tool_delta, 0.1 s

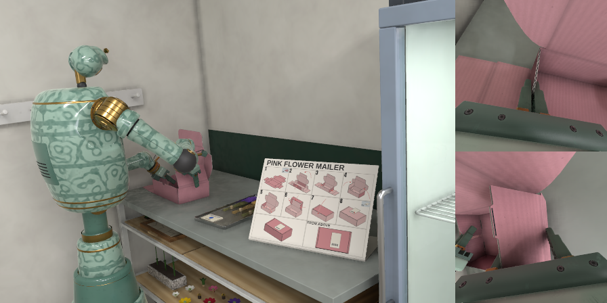R -213 545 2061, 4 88 47, 62 35 -70, 55. L -340 594 2281, 58 70 41, 57 0 -82, 3. Base. Camera 635, -2 20 98, 100 9 0

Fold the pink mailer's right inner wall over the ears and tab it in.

R497504514495501499490 L499501502499500500498 B500500500
